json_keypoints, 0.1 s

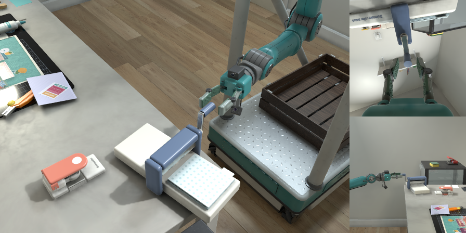R 830 153 124, 96 27 4, -27 96 10, 44. Camera 1313 623 705, -45 -58 -68, -79 61 1
{"arm": {"points": [714.6, 121.5, 119.8, 838.7, 122.7, 121.2, 821.6, 184.0, 127.3]}}

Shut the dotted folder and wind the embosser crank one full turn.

{"arm": {"points": [729.0, 125.1, 121.1, 853.2, 126.2, 122.4, 836.0, 187.5, 129.0]}}
